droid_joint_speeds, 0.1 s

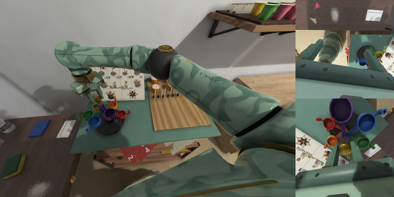R joints 97 -9 -91 57 127 -109 66, 503 85 221, 0 0 -100, -57 82 0, 31. L joints 112 78 -83 116 -130 141 -131, 361 387 347, 0 0 -100, 89 -45 0, 110. Torso joints 381. Base. Camera 124 -28 576, 62 -24 -75, -36 -93 0

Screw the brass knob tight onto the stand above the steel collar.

[0.04, -0.02, -0.05, -0.05, 0.08, 0.04, 0.38, 0.80, 0.00, 0.00, 0.00, 0.00, 0.00, 0.00, 0.00, 0.00, 0.000, 0.000, 0.000, 0.00]
